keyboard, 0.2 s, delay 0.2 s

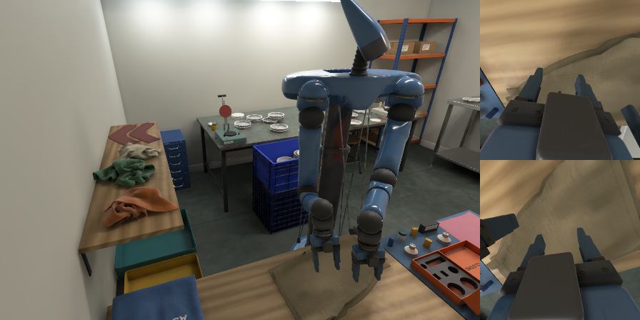R 310 790 709, 11 95 -30, -99 11 -3, 66. L 438 790 663, 8 99 -13, -100 8 -1, 66. Base. Camera 1676, -1 44 90, 100 2 0

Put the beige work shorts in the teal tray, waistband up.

R> a4 w36 q7 j2 L> a12 w5 q7 j2
